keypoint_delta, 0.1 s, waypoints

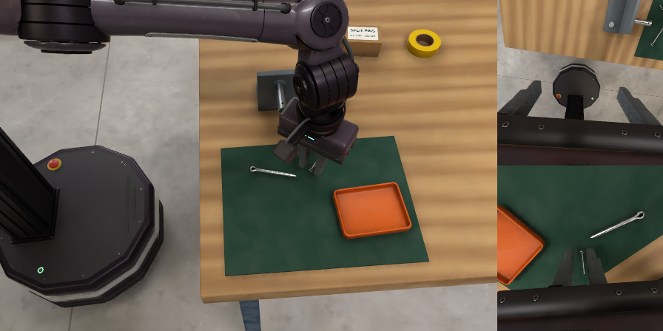R 82 647 392, 0 100 0, -84 0 54, 18. L -106 345 673, 0 100 0, 12 0 -99, 110. Camera 686, -3 86 52, 100 4 0

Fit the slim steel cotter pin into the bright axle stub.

R498506499500500502500500502 L500500500500499500500499500
